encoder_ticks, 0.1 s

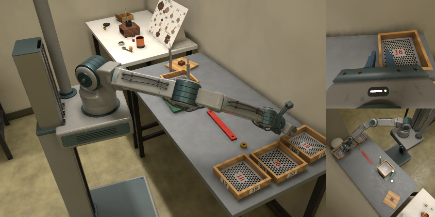R joints 43 90 48 46 -2 17 115, 845 -255 76, 77 18 -61, 22 -97 0, 28. Torso joints 594. Base. Camera 57 -1076 950, 20 78 -59, 96 -28 -5
2532,3067,2592,2575,2025,2245,3355,28,594,0,0,2048

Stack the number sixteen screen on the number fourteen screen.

2529,3086,2599,2558,2026,2243,3340,28,594,0,0,2048
